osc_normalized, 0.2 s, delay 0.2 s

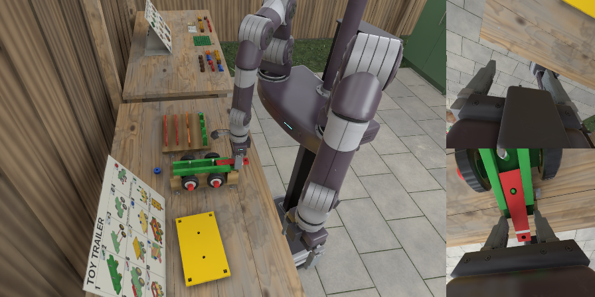R 276 -37 862, 0 0 -100, -26 -96 0, 50. L 320 410 981, 0 0 -100, 0 -100 0, 94. Base. Camera 673 668 1693, -31 -65 -69, -91 41 3

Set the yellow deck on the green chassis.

[0.004, 0.001, 0.122, -0.001, 0.001, -0.007, -0.06, 0.086, -0.025, 0.055, -0.003, 0.002, -0.264, -1.00, 0.000, 0.000, 0.000]
